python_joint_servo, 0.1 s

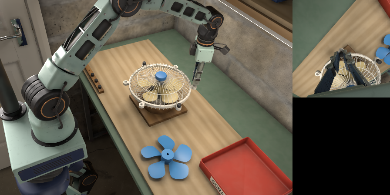R joints -11 43 -14 74 11 64 25, 627 25 186, 0 1 -100, -50 -87 -1, 14. Torso joints 393. Base. Camera 7 -619 913, 36 61 -70, 88 -47 5
arm.servo_j([-0.184, 0.751, -0.240, 1.293, 0.187, 1.117, 0.444])
arm.gripper.move(0.014)
torso.move(0.393)
base.move(0.000, 0.000, 0.000)

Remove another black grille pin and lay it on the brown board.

arm.servo_j([-0.189, 0.726, -0.243, 1.279, 0.182, 1.154, 0.452])
arm.gripper.move(0.000)
